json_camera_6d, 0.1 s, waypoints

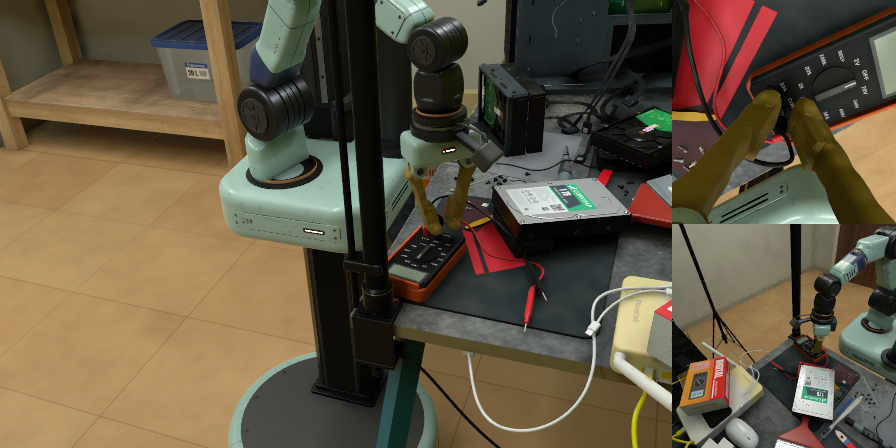R 135 -5 908, 9 87 48, -95 22 -22, 8. Camera 541, -8 -85 -53
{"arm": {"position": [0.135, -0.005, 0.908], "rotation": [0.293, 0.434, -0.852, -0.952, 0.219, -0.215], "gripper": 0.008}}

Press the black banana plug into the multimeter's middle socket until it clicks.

{"arm": {"position": [0.136, 0.005, 0.915], "rotation": [0.292, 0.433, -0.852, -0.952, 0.219, -0.215], "gripper": 0.008}}
